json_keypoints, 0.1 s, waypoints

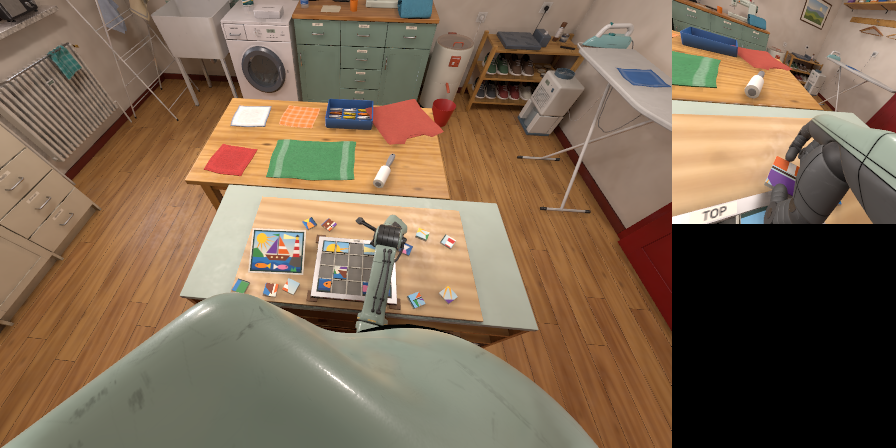R 564 308 58, -2 26 -97, 100 7 0, 24, tips 23 27 129, 22 85 131, 8 53 76, -13 51 68. Base. Head 46 55. Camera 80 52 892, 39 41 -82, 72 -69 0
{"arm": {"points": [566.0, 276.4, 173.7, 542.3, 306.3, 57.9, 585.9, 309.1, 57.9], "thumb": [22.7, 26.6, 129.1], "index": [22.4, 85.5, 130.7], "middle": [7.9, 53.3, 76.3], "ring": [-13.4, 50.8, 67.9]}, "base": [0.0, 0.0, 0.000], "head": [0.804, 0.968]}

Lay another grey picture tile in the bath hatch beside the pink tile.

{"arm": {"points": [515.1, 277.3, 174.0, 508.1, 310.2, 57.9, 535.3, 303.6, 57.8], "thumb": [23.3, 37.4, 125.8], "index": [24.3, 75.5, 127.4], "middle": [8.0, 53.3, 76.2], "ring": [-13.4, 50.8, 67.8]}, "base": [-0.3, 0.0, 0.000], "head": [0.788, 0.966]}
